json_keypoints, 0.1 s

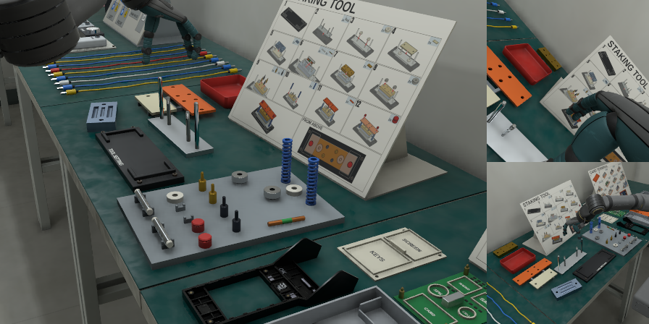R 529 120 165, 0 0 -100, 100 3 0, 77, tips 13 -6 104, 18 84 106, 3 85 105. Base. Camera 176 -867 434, 41 81 -42, 89 -45 1
{"arm": {"points": [528.3, 121.0, 284.8, 479.9, 118.8, 164.6, 577.3, 122.1, 164.9], "thumb": [12.8, -5.8, 104.4], "index": [17.7, 83.6, 105.6], "middle": [3.4, 84.9, 105.3]}, "base": [0.0, 0.0, 0.000]}

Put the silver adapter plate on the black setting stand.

{"arm": {"points": [537.4, 121.6, 226.2, 495.5, 119.7, 106.0, 580.6, 122.6, 106.4], "thumb": [12.7, 0.6, 105.7], "index": [17.8, 79.9, 106.3], "middle": [3.4, 82.1, 105.3]}}
